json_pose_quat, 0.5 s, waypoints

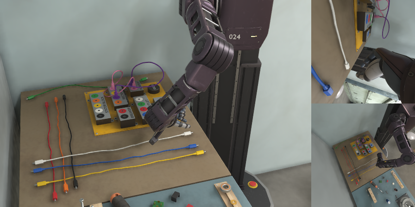R 227 -191 51, -24 75 -61, -96 -28 3, 9, tips 13 24 105, 13 54 106, 6 36 62, -8 34 55, -18 33 49. Base. Camera 1294 -310 829, -84 1 -55, 2 100 -1
{"arm": {"position": [0.227, -0.191, 0.051], "rotation": [0.252, -0.713, 0.546, 0.360], "gripper": 0.009, "thumb": [0.013, 0.024, 0.105], "index": [0.013, 0.054, 0.106], "middle": [0.006, 0.036, 0.062], "ring": [-0.008, 0.034, 0.055], "little": [-0.018, 0.033, 0.049]}, "base": [0.000, 0.000, 0.000]}

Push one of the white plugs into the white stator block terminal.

{"arm": {"position": [0.227, -0.192, 0.016], "rotation": [0.252, -0.712, 0.551, 0.355], "index": [0.012, 0.055, 0.106], "little": [-0.018, 0.034, 0.048]}, "base": [0.001, 0.000, 0.000]}
